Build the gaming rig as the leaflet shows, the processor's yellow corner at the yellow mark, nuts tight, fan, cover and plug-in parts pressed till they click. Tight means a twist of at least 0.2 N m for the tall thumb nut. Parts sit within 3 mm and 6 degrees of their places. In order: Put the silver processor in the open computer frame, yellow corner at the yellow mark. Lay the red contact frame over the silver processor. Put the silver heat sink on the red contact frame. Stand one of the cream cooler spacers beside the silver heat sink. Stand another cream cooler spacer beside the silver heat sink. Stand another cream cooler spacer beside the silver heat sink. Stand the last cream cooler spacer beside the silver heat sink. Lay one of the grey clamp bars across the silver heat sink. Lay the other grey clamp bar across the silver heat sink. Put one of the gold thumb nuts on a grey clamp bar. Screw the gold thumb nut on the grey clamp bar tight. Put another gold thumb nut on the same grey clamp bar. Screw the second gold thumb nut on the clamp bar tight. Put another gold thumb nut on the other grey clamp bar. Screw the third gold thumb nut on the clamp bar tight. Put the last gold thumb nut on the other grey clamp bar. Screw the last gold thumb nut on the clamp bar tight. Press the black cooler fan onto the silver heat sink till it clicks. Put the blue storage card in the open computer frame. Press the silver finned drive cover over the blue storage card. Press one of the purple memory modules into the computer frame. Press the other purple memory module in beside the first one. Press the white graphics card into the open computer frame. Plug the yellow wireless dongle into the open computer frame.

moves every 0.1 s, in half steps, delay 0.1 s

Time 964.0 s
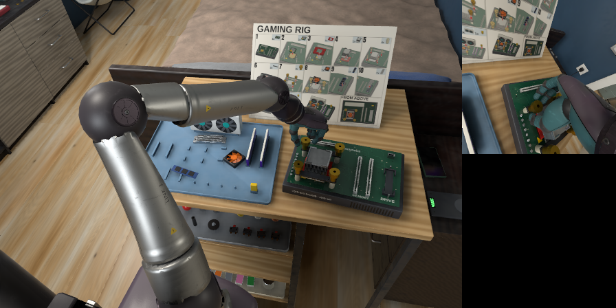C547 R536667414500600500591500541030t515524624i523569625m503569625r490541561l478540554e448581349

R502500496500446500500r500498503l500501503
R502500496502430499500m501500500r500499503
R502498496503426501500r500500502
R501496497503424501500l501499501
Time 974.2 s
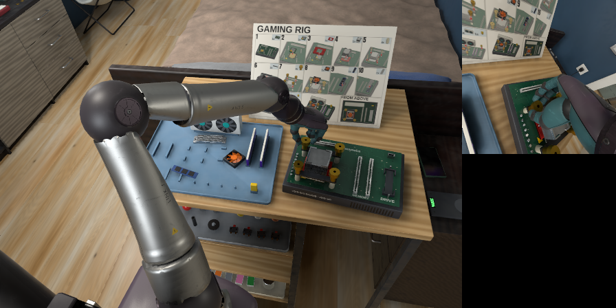C547 R536667414500600500591500541019t518530624i524563625m504564625r490543556l478541551e449580348

R501498497t497495500i500504500m502504500r500498506l501498505
Rt497499500m502500500r500499504
R501498497500490500500
R501500497500468500500r500498503l500500502
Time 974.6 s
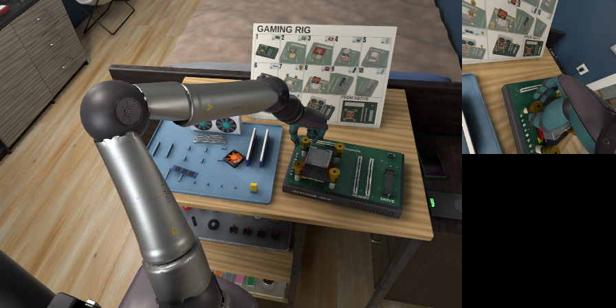C547 R536667414500600500591500541031t516524624i524569625m506570625r490541561l479539555e449580348

R502502496500446500500r500498503
R501500495500430500500r500499503l500500502
R501496495502426499500l500500502
R500494496502424499500r500501501
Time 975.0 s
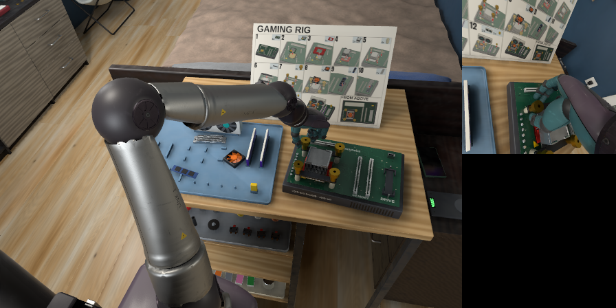C547 R536668414499600499579501562030t515525624i524569625m506569625r490539564l478539557e459575341

R501494497502434499500r500501501
R502494499502456499500r500501501l501500501
R500496500503478501500
hold
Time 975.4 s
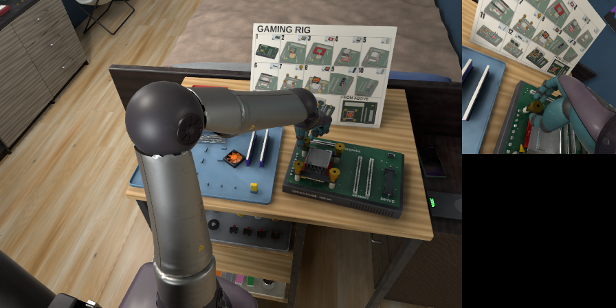C547 R536667414500600500550500587030t515525624i524569625m506569625r490540565l478539559e473571332

hold
hold
hold
hold
Rt500508500i500491500m500491500
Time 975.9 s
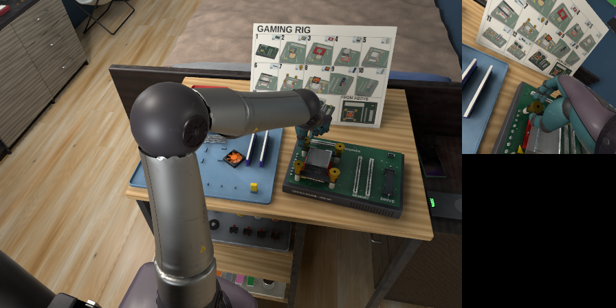C547 R536667414500600500547500588030t515525624i524569625m506569625r490540566l479539560e474571331

Rt500510500i500489500m500489500
Rt500510500i500489500m500489500
Rt500499500i500499500m500499500
R498500497t501511496i499496498m500495497r500500499l500500499
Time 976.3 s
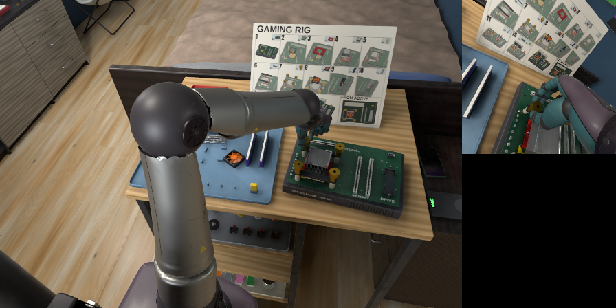C547 R536667414500600500547500588018t515529625i524561626m506563626r490540566l479539560e474571331

Rt503526490i497489495m499488493r500500497l500500498
Rt505537482i497482492m499481490l501500497
Rt504535484r500500497
Rt505535484i497482493m500481491r500500497l501500497
